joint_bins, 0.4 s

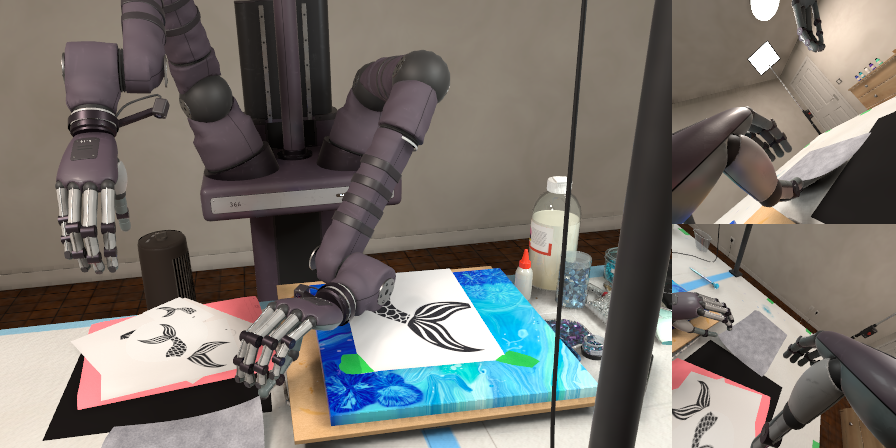R joints -25 21 -31 110 -19 14 9, 628 -301 226, 0 0 -100, 100 0 0, 114, tips 15 -24 137, 21 109 141, 4 109 141, -13 110 136, -28 111 118. L joints -2 74 12 87 -42 -54 -11, 761 -125 62, 56 -57 -59, -42 42 -80, 39, tips 15 -14 140, 21 -68 140, 4 -69 140, -13 -68 136, -27 -71 121. Torso joints 509. Camera 1434 -99 549, -92 12 -37, 15 99 -4

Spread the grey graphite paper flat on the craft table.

128 128 128 128 128 128 128 255 128 128 128 128 128 128 128 128 128 128 128 128 128 128 128 132 101 128 163 132 121 124 112 128 134 128 128 121 128 128 121 128 128 121 128 128 120 127 128
